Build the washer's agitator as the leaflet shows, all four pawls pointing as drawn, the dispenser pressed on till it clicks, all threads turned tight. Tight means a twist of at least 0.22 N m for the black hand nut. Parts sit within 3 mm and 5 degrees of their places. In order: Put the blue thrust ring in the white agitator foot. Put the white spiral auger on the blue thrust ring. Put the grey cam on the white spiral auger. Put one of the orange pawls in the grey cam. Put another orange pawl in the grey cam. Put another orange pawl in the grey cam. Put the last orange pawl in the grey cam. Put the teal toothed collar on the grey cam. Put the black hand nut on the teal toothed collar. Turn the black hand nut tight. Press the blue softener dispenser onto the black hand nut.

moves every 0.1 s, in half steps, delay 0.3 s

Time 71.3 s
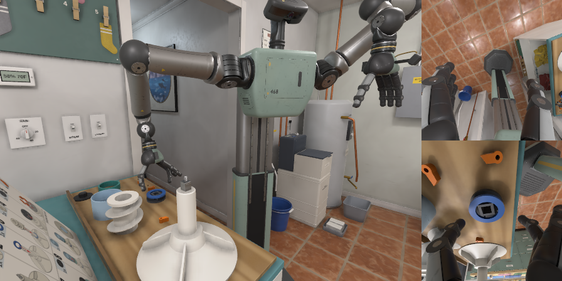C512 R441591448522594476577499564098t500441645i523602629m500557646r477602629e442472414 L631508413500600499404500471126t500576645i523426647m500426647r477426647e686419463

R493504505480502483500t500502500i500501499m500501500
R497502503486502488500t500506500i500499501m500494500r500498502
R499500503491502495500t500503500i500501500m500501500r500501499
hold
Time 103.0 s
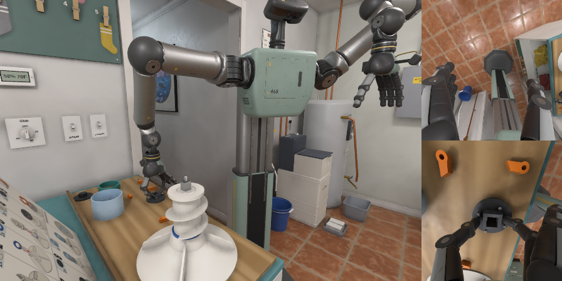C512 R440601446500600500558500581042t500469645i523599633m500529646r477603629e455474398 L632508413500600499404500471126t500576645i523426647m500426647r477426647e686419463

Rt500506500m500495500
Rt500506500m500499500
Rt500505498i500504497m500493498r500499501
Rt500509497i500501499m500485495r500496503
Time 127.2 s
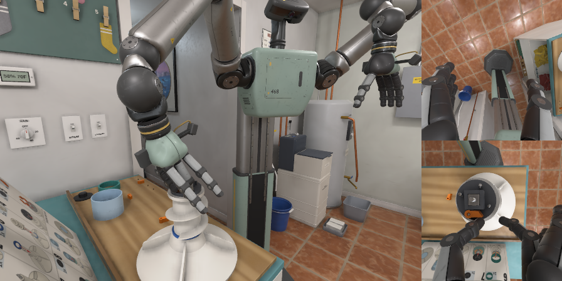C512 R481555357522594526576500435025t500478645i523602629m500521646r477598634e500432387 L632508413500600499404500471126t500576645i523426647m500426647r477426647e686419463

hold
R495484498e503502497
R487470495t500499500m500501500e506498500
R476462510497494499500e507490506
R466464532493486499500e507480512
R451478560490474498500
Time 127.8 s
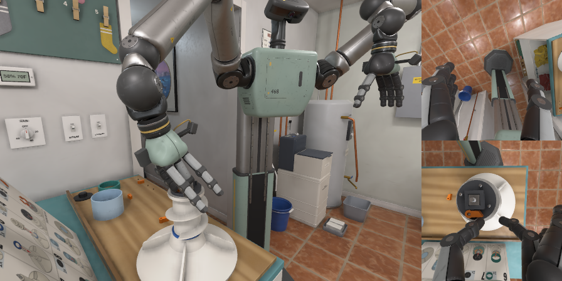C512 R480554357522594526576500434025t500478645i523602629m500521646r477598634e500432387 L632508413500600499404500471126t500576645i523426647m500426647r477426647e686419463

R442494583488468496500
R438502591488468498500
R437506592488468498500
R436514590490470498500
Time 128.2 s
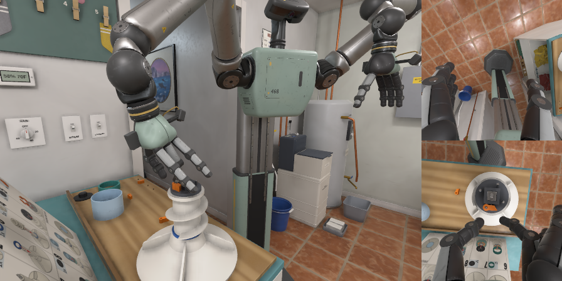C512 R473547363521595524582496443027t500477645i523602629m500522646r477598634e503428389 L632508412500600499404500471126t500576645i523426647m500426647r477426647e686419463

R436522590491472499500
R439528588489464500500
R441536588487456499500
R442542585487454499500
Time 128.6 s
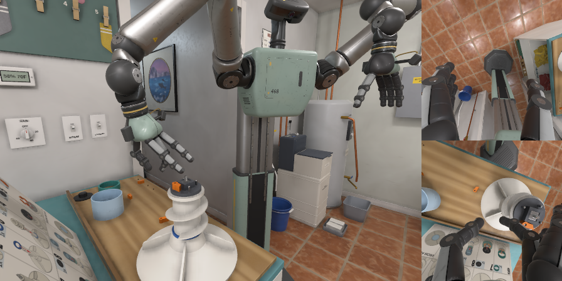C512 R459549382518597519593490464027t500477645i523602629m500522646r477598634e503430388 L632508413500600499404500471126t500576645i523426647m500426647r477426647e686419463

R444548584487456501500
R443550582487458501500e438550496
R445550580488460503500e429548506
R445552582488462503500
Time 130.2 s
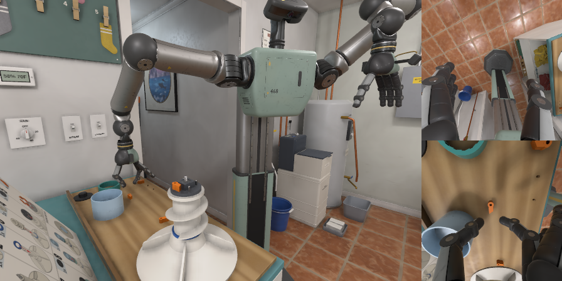C512 R412590447500600500572500569027t500477645i523602629m500522646r477598634e449471404 L631508413500600499404500471126t500576645i523426647m500426647r477426647e686419463

hold
hold
R501510502t500501500m500499500
R499522503498502501500t500502499m500496499
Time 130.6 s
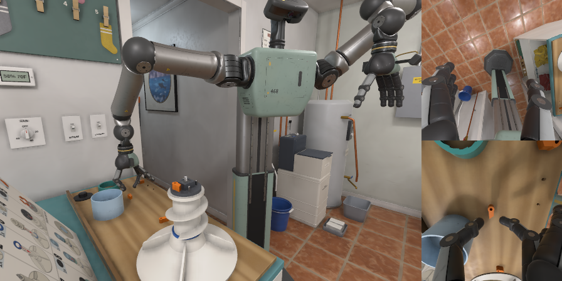C512 R412593448500600500572500570027t500477645i523602629m500522646r477598634e448472406 L632508412500600499404500471126t500576645i523426647m500426647r477426647e686419463

R499528503t500506498i500496503m500490497r500503498
R498528501500502500500t500501500i500501500m500499500r500505496
R501526502t500505499i500499501m500494498r500503497
R501520502t500498501i500502498m500504502r500503497
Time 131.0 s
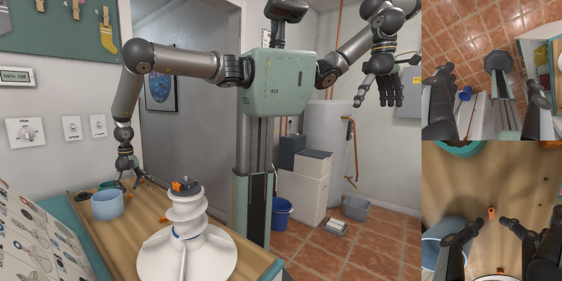C512 R412596448500600500572500569025t500477645i523602629m500521646r477598634e446473407 L632508413500600499404500471126t500576645i523426647m500426647r477426647e686419463

R501512502i500501499
Rt500498501
hold
Rt500501500m500498500r500503497
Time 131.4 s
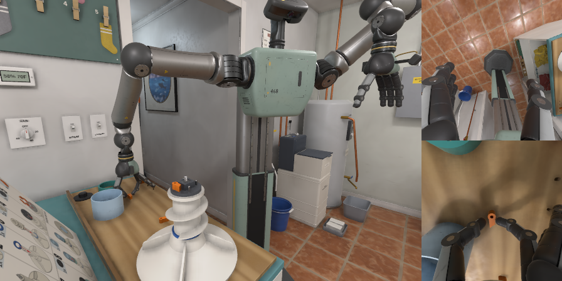C512 R411602447500600500573500569017t500481644i523601630m500515645r477599632e444475410 L632508413500600499404500471126t500576645i523426647m500426647r477426647e686419463

Rt500504500m500495500
Rm500495500
Rt500504500m500495500
Rt500504500m500495500
Rt500504500m500494500
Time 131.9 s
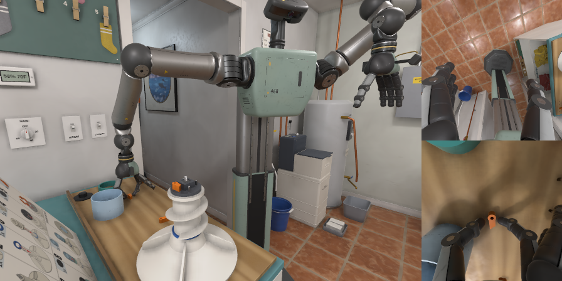C512 R411603448500600500573500569020t500480645i523603629m500517647r477599632e444475410 L632508413500600499404500471126t500576645i523426647m500426647r477426647e686419463

Rt500504501m500494500
Rt500501500m500496499
Rt500506498i500497503m500490495r500502498
Rt500510495i500494505m500483491r500498501
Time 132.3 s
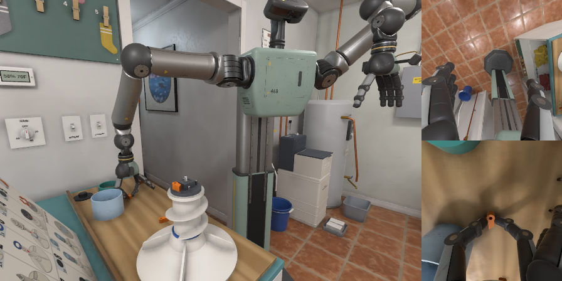C512 R411603448500600500573500569010t500484645i523603629m500512647r477599633e444475410 L632508413500600499404500471126t500576645i523426647m500426647r477426647e686419463

R501498502t500512494i500494505m500481490r500495504
Rt500513494i500494505m500481491r500495504
Ri500494505r500497502
Ri500493505r500498502
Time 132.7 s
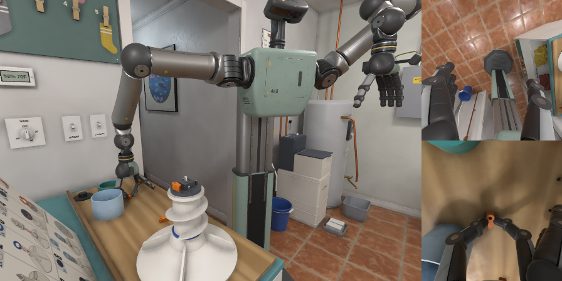C512 R411603448500600500573500569007t500485645i523600631m500510647r477597634e444475410 L632508413500600499404500471126t500576645i523426647m500426647r477426647e686419463

Ri500493505r500498501
Ri500493504r500498501
Ri500494504
hold
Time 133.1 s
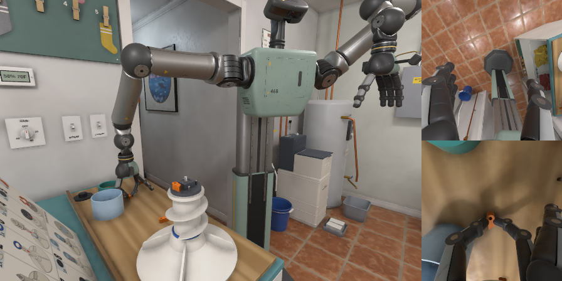C512 R411603447500600500573500569006t500486644i523593637m500510646r477591639e444475410 L632508413500600499404500471126t500576645i523426647m500426647r477426647e686419463

Ri500496502
R501496502i500498501
R503480501
R504462500500498500500i500498501
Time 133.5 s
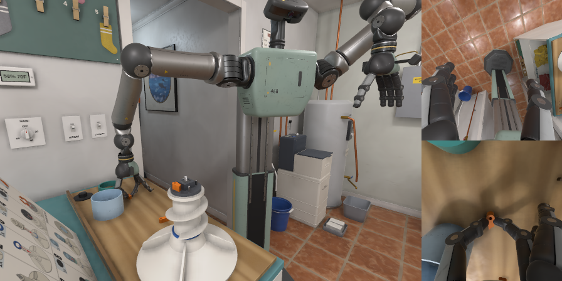C512 R411603447500600500573500569006t500486644i523586642m500510646r477585643e444475410 L632508413500600499404500471126t500576645i523426647m500426647r477426647e686419463

R507458497500492500500
R514460492500480500500
R525454481500460500500
R535446470500442500500
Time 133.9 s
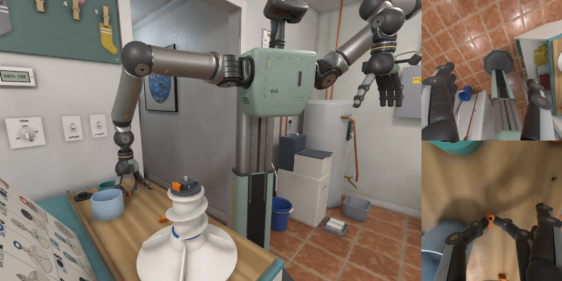C512 R412599447500600500572500569006t500486644i523583643m500510646r477584643e446474408 L632508413500600499404500471126t500576645i523426647m500426647r477426647e686419463

R539442464499434498500
R541440463499432498500
R543440462499430498500
R544438460499430498500
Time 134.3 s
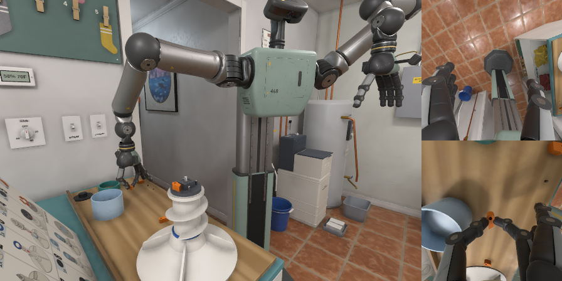C512 R416589443500600500551500586006t500486644i523581644m500510646r477584643e454470399 L632508413500600499404500471126t500576645i523426647m500426647r477426647e686419463

R547438456500430500500
R550440455500430500500
R552444452499432498500
R551450450499432498500e575456477
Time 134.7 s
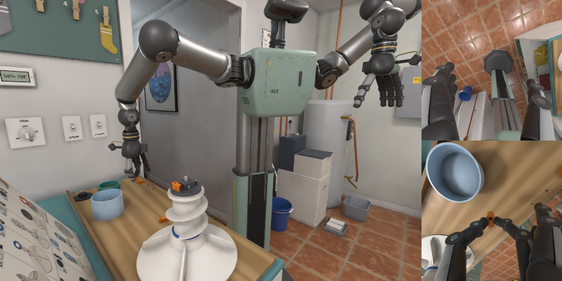C512 R425575434500600500501500600006t500486644i523581644m500510646r477584643e468467388 L632508412500600499404500471126t500576645i523426647m500426647r477426647e686419463

R550458453499432498500e572446485
R547464456499432498500e569460488
R544470460500432500500
R547472456500430500500
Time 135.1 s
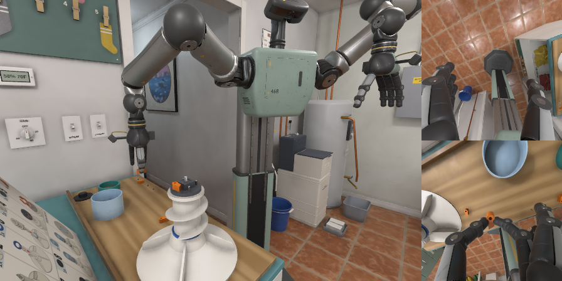C512 R436564422499600500451500587006t500486644i523581644m500510646r477584643e485460380 L632508412500600499404500471126t500576645i523426647m500426647r477426647e686419463

R548476454499430498500
R552478452499430498500e576486496
R553478452499432498500e576464505
R556476446499432498500e578462511
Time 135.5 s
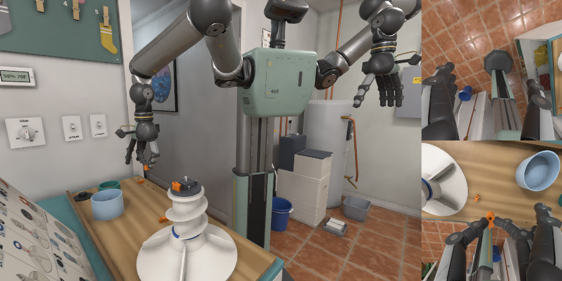C512 R445557412499600500414499551006t500486644i523581644m500510646r477584643e502455377 L632508413500600499404500471126t500576645i523426647m500426647r477426647e686419463

R556476446500432500500e583474513
R556476446500432500500
R557476446499430498500
R556478448499432498500
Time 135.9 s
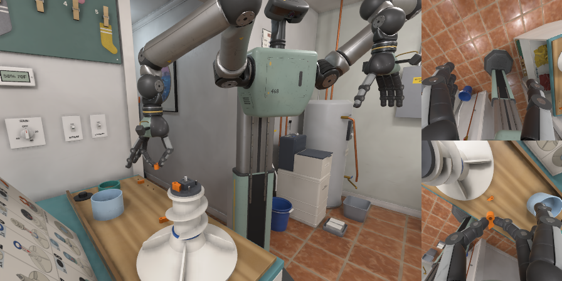C512 R457552401500600500400500501006t500486644i523581644m500510646r477584643e518449377 L632508412500600499404500471126t500576645i523426647m500426647r477426647e686419463

R554478449499436498500
R548480454500440500500
R535488466500456500500e541496515
R522498480499474498500e517488510
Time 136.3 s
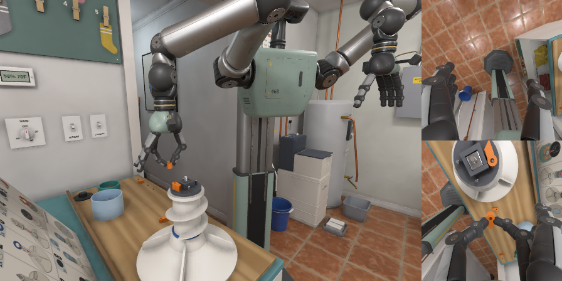C512 R469547388500600500413500450006t500486644i523581644m500510646r477584643e535447380 L632508413500600499404500471126t500576645i523426647m500426647r477426647e686419463

R515510485499488498500e504482509
R512520488e502494504
R508516492e504502500
hold
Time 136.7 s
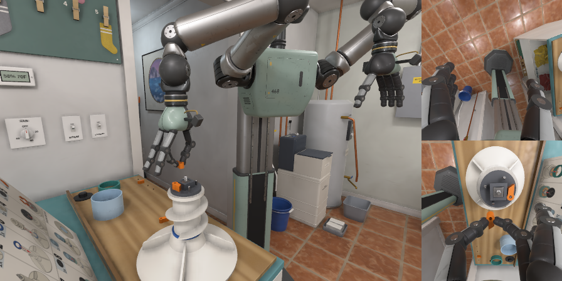C512 R477545380500600500435500424006t500486644i523581644m500510646r477584643e544446384 L632508413500600499404499471126t500576645i523426647m500426647r477426647e686419463

R501500502498500501500
hold
hold
hold
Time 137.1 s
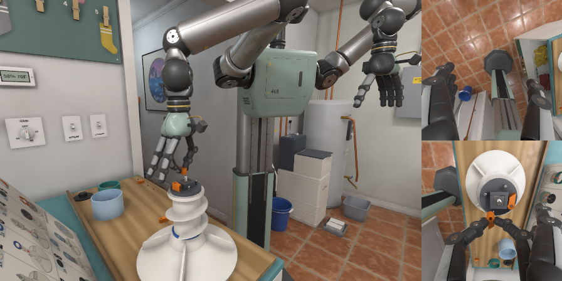C512 R479548378500600500436500423006t500486644i523581644m500510646r477584643e545445384 L632508413500600499404500471126t500576645i523426647m500426647r477426647e686419463

hold
hold
hold
R499498503
hold
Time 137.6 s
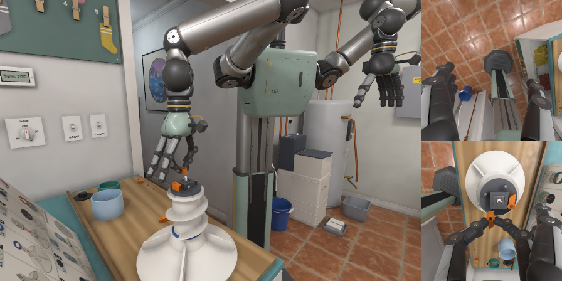C512 R479548378500600499436500423006t500486644i523581644m500510646r477584643e545445384 L632508413500600499404500471126t500576645i523426647m500426647r477426647e686419463

hold
R495504498
R491510495500502500500
R493508499
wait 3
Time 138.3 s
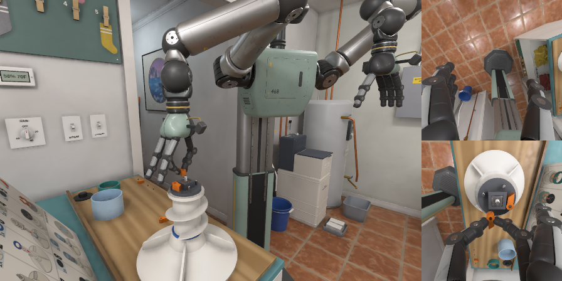C512 R478549377500600500436500423006t500486644i523581644m500510646r477584643e544446383 L632508413500600499404499471126t500576645i523426647m500426647r477426647e686419463

hold
R501498502
hold
R501504502
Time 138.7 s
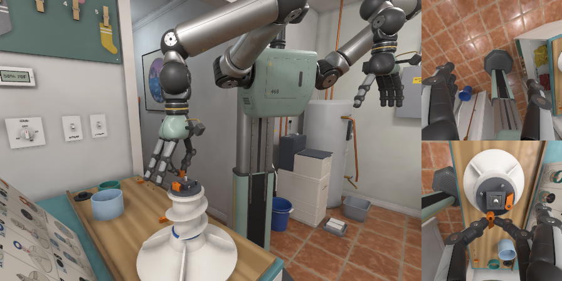C512 R478550377500600500436500424006t500486644i523581644m500510646r477584643e543446383 L632508413500600499404500471126t500576645i523426647m500426647r477426647e686419463

R502508504
R502510504
R501510502
R501514502
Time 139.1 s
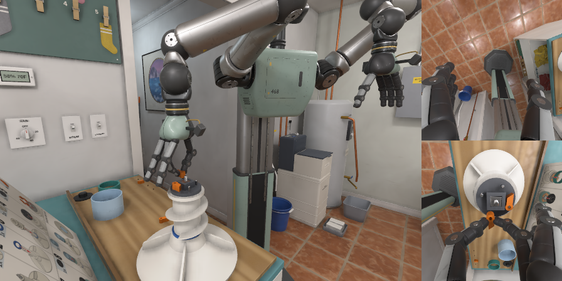C512 R478550377500600500436500424006t500486644i523581644m500510646r477584643e543446383 L632508413500600499404499471126t500576645i523426647m500426647r477426647e686419463

R499514503
R499508503
hold
hold
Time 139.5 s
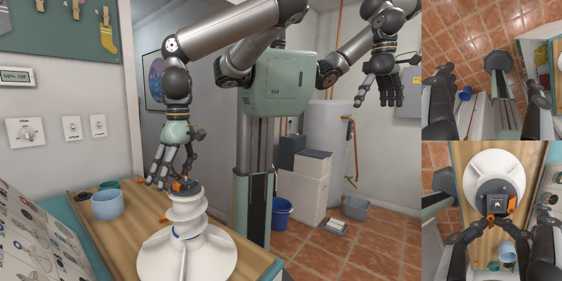C512 R478553377500600500436500424006t500486644i523581644m500510646r477584643e543448382 L632508413500600499404499471126t500576645i523426647m500426647r477426647e686419463

Rt500510497i500499500m500486494r500504498
Rt500503499m500495498r500501499
Rt500499500i500501500m500501500r500499500
Ri500501500
Rt500499500
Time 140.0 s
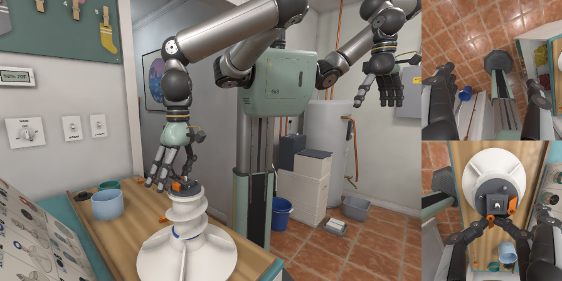C512 R478554377500600500436500424006t500486644i523581644m500510647r477585643e543449382 L632508413500600499404499471126t500576645i523426647m500426647r477426647e686419463

Rm500500499r500502499
Rt500497500i500504498m500504500r500504498
Rt500492500i500509494m500510500r500508495
Rt500491500i500514491m500510500r500511492
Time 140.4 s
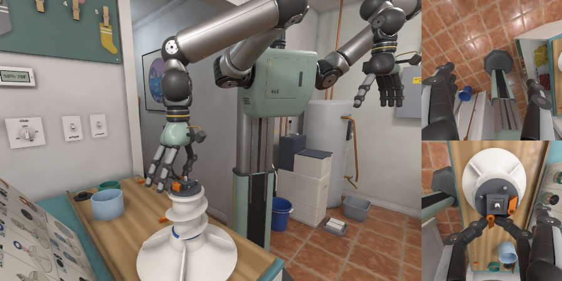C512 R478554377500600500436500424010t500484645i523582644m500512647r477584643e543449382 L632508413500600499404499471126t500576645i523426647m500426647r477426647e686419463

Rt500495500i500514490m500506500r500510492
Rt500499500i500510492r500510492
Ri500505496r500507494
Ri500505495r500505496
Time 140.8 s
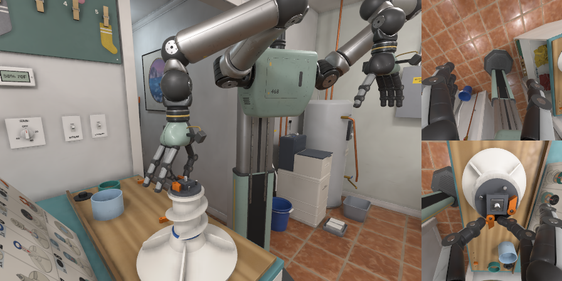C512 R478554377500600500436500424023t500478645i523590639m500519647r477591638e543449382 L632508413500600499404500471126t500576645i523426647m500426647r477426647e686419463

Ri500507494
Ri500504496
Ri500504496
R497498503i500501499
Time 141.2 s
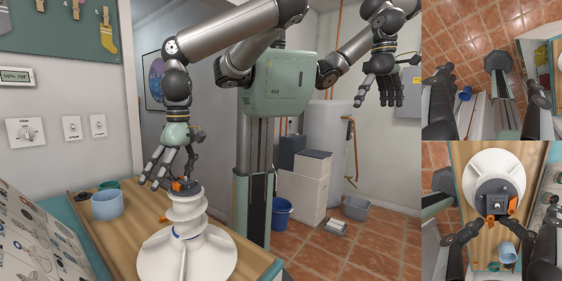C512 R478554377500600500436500424027t500477645i523598633m500521647r477601630e543449382 L632508413500600499404500471126t500576645i523426647m500426647r477426647e686419463

R488500503i500501499
R478500500
R475500493
R477498486
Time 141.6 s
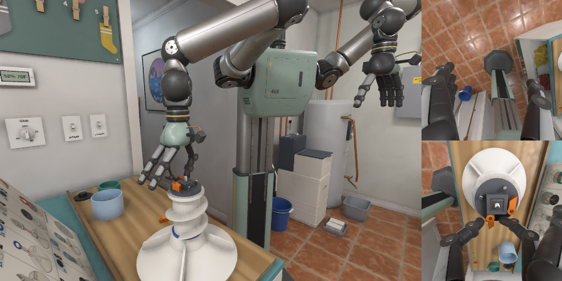C512 R478554377500600500436500424026t500477645i523602629m500521647r477603629e543449382 L632508413500600499404499471126t500576645i523426647m500426647r477426647e686419463

R481498486
R486498487
R487498486
R488498488
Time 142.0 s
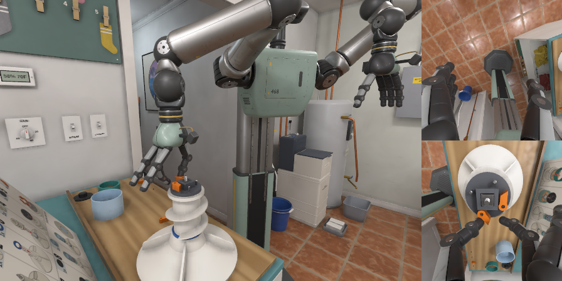C512 R473554375500600500436500424026t500477645i523602629m500521647r477602629e538450380 L632508413500600499404499471126t500576645i523426647m500426647r477426647e686419463

R491498495
hold
hold
hold
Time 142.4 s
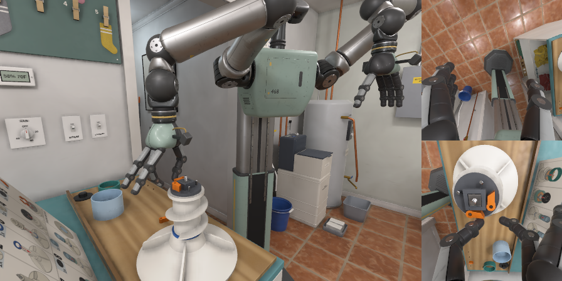C512 R470554372500600500436500424026t500477645i523603629m500521647r477602629e535450379 L632508413500600499404499471126t500576645i523426647m500426647r477426647e686419463

hold
hold
R503500501
hold
R501498502
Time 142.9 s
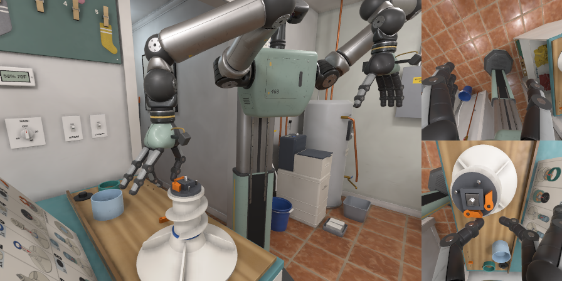C512 R470554372500600500436500424026t500477645i523603629m500521647r477602629e535450379 L632508413500600499404500471126t500576645i523426647m500426647r477426647e686419463

hold
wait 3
R494484507
R487472516500502500500t500499500m500501500
R480468530500506500500e487476505
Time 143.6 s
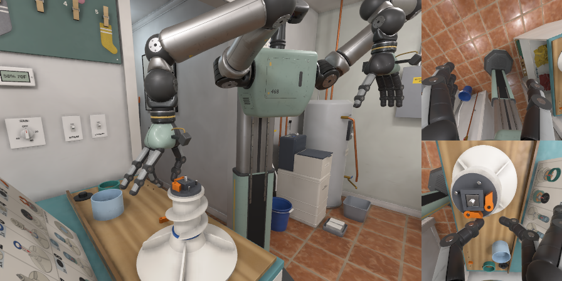C512 R470554371500600500436500424026t500477645i523603629m500521647r477602629e535450379 L632508413500600499404500471126t500576645i523426647m500426647r477426647e686419463

R473474544498514501500e482478503
R463496567498524501500e468490496
R455522584499534503500
R452534592497538503500
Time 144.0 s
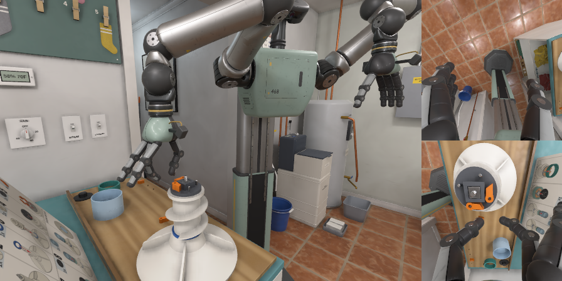C512 R468550374500600500434500425027t500476645i523603629m500522647r477602629e534447380 L632508412500600499404500471126t500576645i523426647m500426647r477426647e686419463

R451534594496540502500
R451534594496540502500
R453534594496538502500
R453534594494538502500e399518503
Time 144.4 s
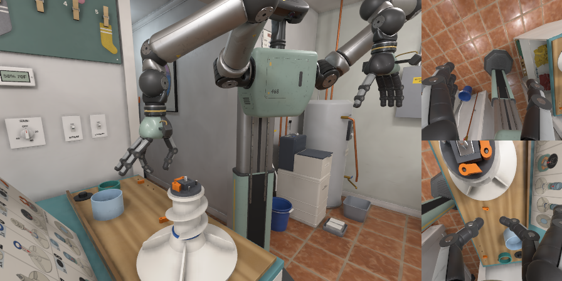C512 R459553391498600498419497442028t500476645i523603629m500522647r477602629e524448378 L632508413500600499404499471126t500576645i523426647m500426647r477426647e686419463

R453532594494540502500
R454532593496538502500
R453532596496538502500
R454532593494538502500
